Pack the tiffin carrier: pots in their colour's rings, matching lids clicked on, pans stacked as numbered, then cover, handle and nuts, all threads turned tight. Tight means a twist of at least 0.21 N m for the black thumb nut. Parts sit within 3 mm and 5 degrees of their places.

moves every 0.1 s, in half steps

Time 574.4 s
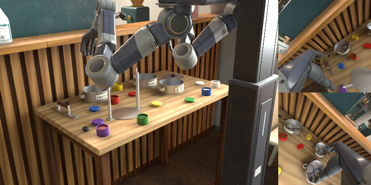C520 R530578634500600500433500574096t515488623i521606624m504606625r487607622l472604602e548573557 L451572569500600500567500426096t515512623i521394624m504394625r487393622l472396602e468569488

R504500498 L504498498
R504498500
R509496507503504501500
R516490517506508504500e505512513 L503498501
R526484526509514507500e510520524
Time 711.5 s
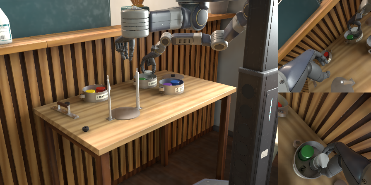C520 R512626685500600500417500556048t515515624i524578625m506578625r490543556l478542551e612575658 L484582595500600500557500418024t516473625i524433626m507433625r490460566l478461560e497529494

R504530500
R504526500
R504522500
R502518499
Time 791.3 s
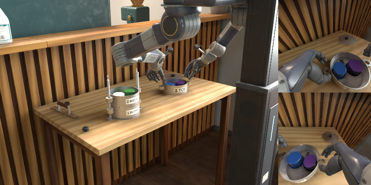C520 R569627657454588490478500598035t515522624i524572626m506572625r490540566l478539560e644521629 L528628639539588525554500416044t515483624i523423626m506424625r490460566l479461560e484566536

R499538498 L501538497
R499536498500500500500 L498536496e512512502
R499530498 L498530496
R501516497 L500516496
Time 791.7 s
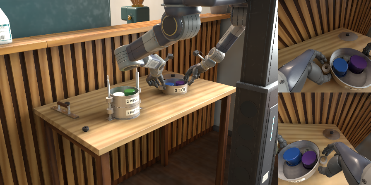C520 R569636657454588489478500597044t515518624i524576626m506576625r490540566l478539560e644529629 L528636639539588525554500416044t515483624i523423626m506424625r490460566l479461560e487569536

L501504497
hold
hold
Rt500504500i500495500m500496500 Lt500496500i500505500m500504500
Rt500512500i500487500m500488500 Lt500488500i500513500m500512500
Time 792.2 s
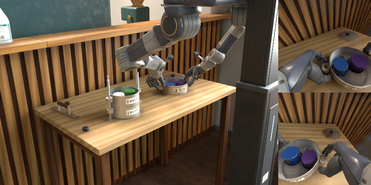C520 R569636657454588489478500597043t515518624i524575626m506576625r490540566l478539560e645530629 L528636639539588525554500416042t515482624i523424626m506425625r490460566l479461560e487569536

Rm500488500
Rt500505499i500497499m500498499 Lt500491500i500506500m500505500
Rt501517495i499493497m500494497r500500498l501500498 Lt500498499i500502499m500501499
Rt503532488i498485494m499487494r500500497l501500497 Lt501484495i499509497m500507497r500500498l500500498
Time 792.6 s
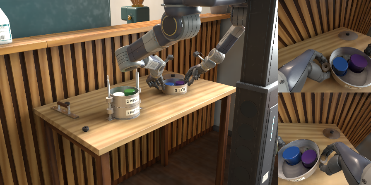C520 R569636657454588489478500597025t515527624i524567625m506567624r490540566l479539559e644530629 L528636639539588525554500416026t515475625i524434626m506433625r490460566l479461560e487569536

Rt505538483i497479493m499482493r500500497 Lt503472490i498515495m500514494r500500497l501500497
Rm499483493r500500497l501500497 Lt503467486i498518493m500516493r500500497
Rt505538482i497478492m499482492r500500497 Lr500500497l501499497
Rt505536483r500500497l500500498 Lt504467486i497519493m499516493r500500497
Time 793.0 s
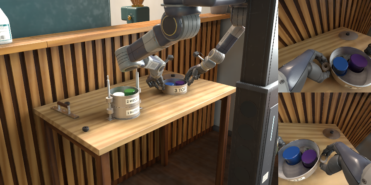C520 R569636657454588490478500597022t515529623i524566625m505565624r490540561l479539555e644530629 L528637639539588525554500416022t515472624i525435625m507435624r490460562l479460556e487569536

R501496497t505533486i497480493m500484494r500500497l500500498 L500494496t503468488i497519494r500500497l500500498
R501484497t504530488i497482494m500487495l500500498 L500482496t503470489i497518494m499515494r500500497l500500498
R502468495t504527490i498483495m500488496r500501497l500501498 L502468495t503473491i498516495m500513495l500500498
R517460478t503525491i498485495m500489496l500501498e524468486 L519460477t503477492i497513496m500510496r500499497l500499498
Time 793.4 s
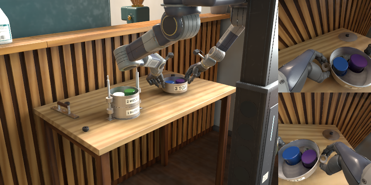C520 R570632656454588490478500597022t515529624i524566625m505565624r490540558l479540553e644527629 L528632639539589525555500416022t515473624i525436625m506436625r490460559l479460553e486568536

R537462457t503523492i498486496m500490496e548476470 L538462456t502480494i498511497m500509497l500499498
R557468438t503521493i498487496m500491497r499501499l500501499e573488451 L556468436t502482495i498510497m499508497l500499498e486514477
R564478429t503520494m500492497e584500436 L564478429t502484496m499507498r499499499e493520477
R550486443i498488497r500501499l500501499e569508442 L550486443t502485496i498509497l500499499e500518483
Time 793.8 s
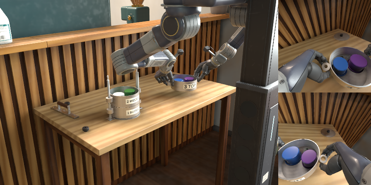C520 R582627644454588490478500598023t515528624i524566625m506565624r490541557l478541551e659523619 L540627626539588526555500416023t515474624i524435625m506436625r490459557l478459551e484571531

R530494462t502520494r500502499e544510459 L531494464499500498500r500499499e502512488
R512498482 L513498484t502482495i498510497r500498499e502506495
Rt503520494 Lt502479494i499511497m500508497
Lt503478493i499512496m500509496
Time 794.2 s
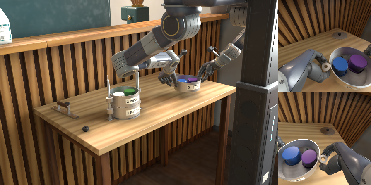C520 R585626640454588490478500597023t515528624i524566626m506565624r490543556l478541551e665525613 L543627623540588525555499416023t515474624i523435625m506436625r490457556l478458551e484573529

hold
hold
hold
R500496496
L501498497t503477493
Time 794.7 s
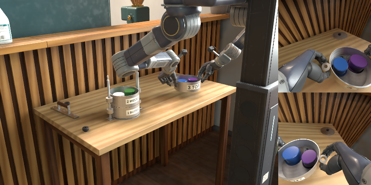C520 R585626640454588490478500597023t515528624i524566626m506565624r490543556l478541551e666524613 L543626623540588525554499416022t515474624i524436625m506436625r490457556l478458551e484573529

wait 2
Lt503478493
hold
Lt503479494m500508497 B504500500
B514500499
L499498498 B527501498
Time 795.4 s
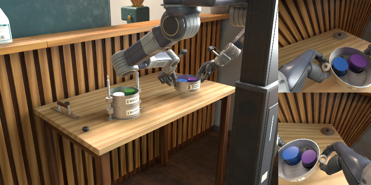C520 R584626641454588490478500598023t515528624i524566626m506565624r490543556l478541551e664524615 L542626624539588525554500416023t515474624i524436625m506436625r490457556l478458551e483573531

B537502498
Li498511497 B539502499
Lt503480494 B533501499
R502496495 B521500499
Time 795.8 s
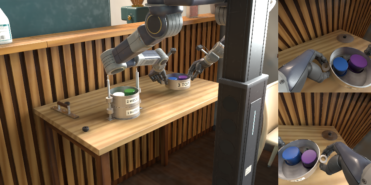C520 R571627654455589489478501598023t515528624i524566626m506565624r490543556l478541551e653524626 L530627637540588525554499416023t515474624i524436626m506436625r490457556l478458551e471573543

hold
hold
hold
hold
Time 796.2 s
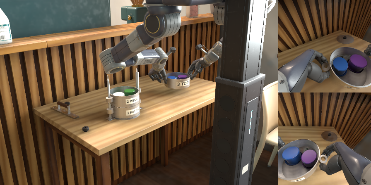C520 R573626654454588490478500598023t515528624i524566626m506565624r490543556l478541551e653524626 L531626636540588525554500416023t515474624i524436626m506436625r490457556l478458551e470573544

hold
hold
hold
hold
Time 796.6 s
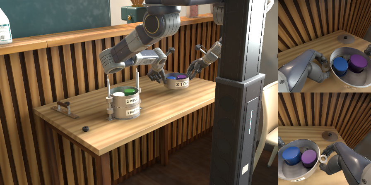C520 R571627655454588490478500598023t515528624i524566626m506565624r490543556l478541551e652524627 L530627638540588525554499416023t515474624i524436626m506436625r490457556l478458551e470573544

Lt504481495m500507498
hold
L497498497
R496496495 L494496496
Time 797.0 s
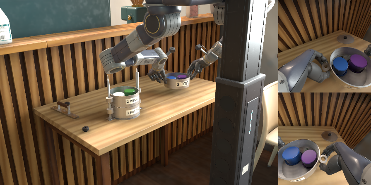C520 R572626655454588490478500598023t515528624i524566626m506565624r490543556l478541551e652524627 L530626637540588525554499416023t516474624i524435626m506436625r490457556l478458551e470573544

R493496492 L494496491t503482495i498511497
R493496488e499502503 L493494488i498510497
R493494488e500504500 L493494488t503483495m500506498
R490494487e497504503 L491494489
